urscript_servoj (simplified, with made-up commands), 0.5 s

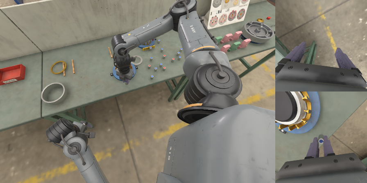R joints 85 78 -107 113 -70 -9 40, 366 -425 68, 1 0 -100, -99 10 -1, 18. L joints 22 -10 -37 90 13 -115 25, 462 -35 85, 0 0 -100, 0 100 0, 94. Torso joints 446. Base. Head -73 64. Camera 178 -59 738, 12 -42 -90, -96 -29 0
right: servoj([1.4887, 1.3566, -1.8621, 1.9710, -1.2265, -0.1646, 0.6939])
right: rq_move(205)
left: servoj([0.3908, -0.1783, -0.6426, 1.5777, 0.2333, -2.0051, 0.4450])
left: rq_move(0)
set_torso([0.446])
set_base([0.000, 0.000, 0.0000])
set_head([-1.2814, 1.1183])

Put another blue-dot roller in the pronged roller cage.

right: servoj([1.5774, 1.4212, -1.7547, 1.7990, -1.3927, -0.0428, 0.4791])
right: rq_move(232)
